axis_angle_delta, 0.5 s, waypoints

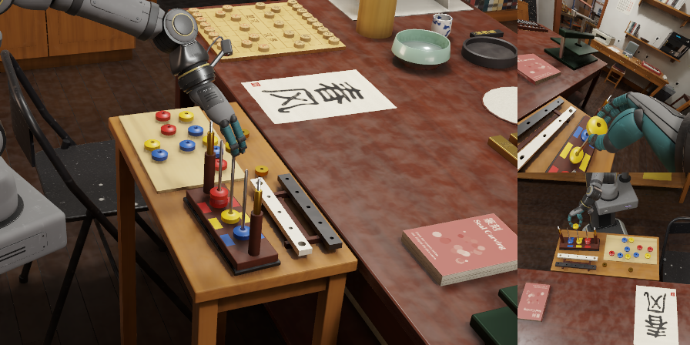R 405 -279 193, 31 -11 -94, -33 -94 0, 27, tips 13 20 104, 20 60 105, 5 59 105. Base. Camera -472 -1236 944, 60 60 -53, 74 -67 6

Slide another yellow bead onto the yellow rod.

position: 0.0 0.2 -1.9; gripper: 1.3; thumb: 0.0 0.4 0.0; index: 0.0 -0.4 0.0; middle: 0.0 -0.3 -0.1
base: 0.0 0.0 0.0
